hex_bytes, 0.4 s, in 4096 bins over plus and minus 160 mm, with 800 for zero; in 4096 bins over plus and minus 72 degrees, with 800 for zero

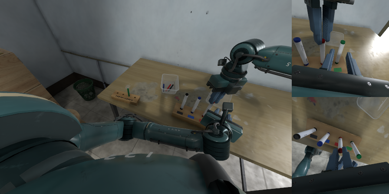R 293 341 312, 0 100 0, 99 0 13, 12. L 315 367 259, 62 34 71, 75 1 -66, 32. Base. Camera 496, 0 72 70, 100 0 0

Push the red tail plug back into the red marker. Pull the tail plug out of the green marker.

80180380D800800800BEC800800800800800800B59800800800
